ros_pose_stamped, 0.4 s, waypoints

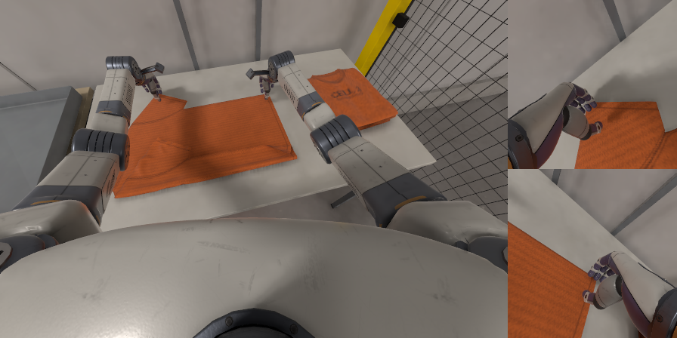R 775 -49 859, 3 0 -100, 97 25 3, 30, tips 15 25 124, 21 69 125, 4 69 125, -13 70 122, -28 72 109. L 763 435 859, 2 0 -100, -97 -25 -2, 30, tips 15 -24 124, 21 -69 125, 4 -69 126, -13 -70 122, -27 -72 109. Base. Head 0 63. Camera 113 0 1393, 45 0 -89, 0 -100 0
right_pose: {position: {x: 0.7746, y: -0.0492, z: 0.8585}, orientation: {x: 0.613, y: 0.790, z: 0.009, w: 0.011}}
right_gripper: {position: 0.0298}
right_thumb: {thumb_x: 0.0150, thumb_y: 0.0246, thumb_z: 0.1241}
right_index: {index_x: 0.0211, index_y: 0.0692, index_z: 0.1250}
right_middle: {middle_x: 0.0040, middle_y: 0.0694, middle_z: 0.1250}
right_ring: {ring_x: -0.0126, ring_y: 0.0700, ring_z: 0.1216}
right_little: {little_x: -0.0277, little_y: 0.0717, little_z: 0.1091}
left_pose: {position: {x: 0.7634, y: 0.4354, z: 0.8586}, orientation: {x: -0.790, y: 0.613, z: -0.008, w: 0.009}}
left_gripper: {position: 0.0299}
left_thumb: {thumb_x: 0.0150, thumb_y: -0.0242, thumb_z: 0.1244}
left_index: {index_x: 0.0211, index_y: -0.0691, index_z: 0.1250}
left_middle: {middle_x: 0.0041, middle_y: -0.0690, middle_z: 0.1257}
left_ring: {ring_x: -0.0125, ring_y: -0.0698, ring_z: 0.1219}
left_little: {little_x: -0.0275, little_y: -0.0721, little_z: 0.1090}
base: {forward: 0.0000, left: 0.0000, turn_left: 0.000}
head: {pan: 0.001, tilt: 1.101}

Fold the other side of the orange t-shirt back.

right_pose: {position: {x: 0.7774, y: -0.0492, z: 0.8373}, orientation: {x: 0.613, y: 0.790, z: 0.009, w: 0.011}}
right_gripper: {position: 0.0293}
right_thumb: {thumb_x: 0.0151, thumb_y: 0.0245, thumb_z: 0.1241}
right_middle: {middle_x: 0.0040, middle_y: 0.0693, middle_z: 0.1250}
right_ring: {ring_x: -0.0126, ring_y: 0.0708, ring_z: 0.1216}
right_little: {little_x: -0.0276, little_y: 0.0715, little_z: 0.1091}
left_pose: {position: {x: 0.7689, y: 0.4362, z: 0.8361}, orientation: {x: -0.790, y: 0.613, z: -0.008, w: 0.009}}
left_gripper: {position: 0.0293}
left_thumb: {thumb_x: 0.0153, thumb_y: -0.0247, thumb_z: 0.1247}
left_index: {index_x: 0.0211, index_y: -0.0692, index_z: 0.1250}
left_middle: {middle_x: 0.0041, middle_y: -0.0690, middle_z: 0.1258}
left_ring: {ring_x: -0.0126, ring_y: -0.0697, ring_z: 0.1219}
left_little: {little_x: -0.0274, little_y: -0.0719, little_z: 0.1090}
head: {pan: 0.000, tilt: 1.098}
